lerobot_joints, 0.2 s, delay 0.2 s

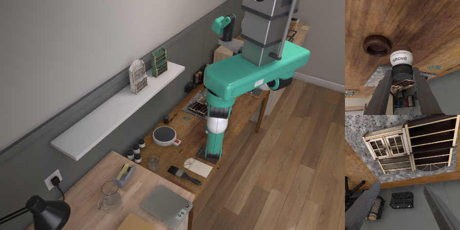R joints 6 51 29 0 -52 -6, 599 -266 164, 48 -5 -87, 1 100 -5, 80. L joints -45 -3 93 -12 -47 17, 323 -66 95, 59 -37 -72, 53 85 1, 36. Torso joints 444. Base. Camera -696 928 1395, 63 -43 -65, -56 -83 0
{"right_j1.pos": 6.3, "right_j2.pos": 51.4, "right_j3.pos": 29.3, "right_j4.pos": -0.1, "right_j5.pos": -51.6, "right_j6.pos": -6.3, "right_grip.pos": 100, "left_j1.pos": -44.6, "left_j2.pos": -3.2, "left_j3.pos": 92.6, "left_j4.pos": -12.3, "left_j5.pos": -46.5, "left_j6.pos": 17.3, "left_grip.pos": 45, "t1.pos": 443.9, "forward.pos": 0.0, "left.pos": 0.0, "turn_left.pos": 0.0}

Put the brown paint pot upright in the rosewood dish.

{"right_j1.pos": 6.2, "right_j2.pos": 51.5, "right_j3.pos": 29.2, "right_j4.pos": -0.1, "right_j5.pos": -51.6, "right_j6.pos": -6.3, "right_grip.pos": 100, "left_j1.pos": -51.2, "left_j2.pos": 3.3, "left_j3.pos": 83.3, "left_j4.pos": -13.4, "left_j5.pos": -44.0, "left_j6.pos": 19.2, "left_grip.pos": 32, "t1.pos": 443.9, "forward.pos": 0.0, "left.pos": 0.0, "turn_left.pos": 0.0}
